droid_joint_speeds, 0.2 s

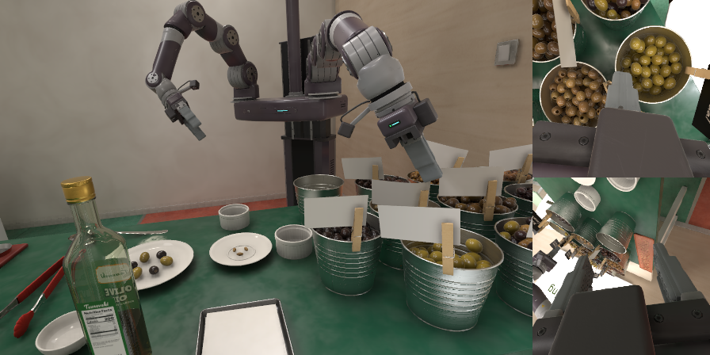R joints 3 33 22 96 62 56 -14, 456 -45 270, -3 73 -68, -61 -55 -57, 72. L joints 34 78 -3 35 149 -64 -108, 517 615 223, -14 46 -88, 99 8 -12, 0. Torso joints 769. Camera 1052 690 376, -75 -60 -29, -61 79 -7

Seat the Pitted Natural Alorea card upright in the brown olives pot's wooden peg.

[0.00, 0.00, 0.00, 0.00, 0.00, 0.00, 0.00, 0.23, 0.00, -0.03, 0.03, 0.05, -0.01, 0.04, 0.03, 1.00, 0.000]
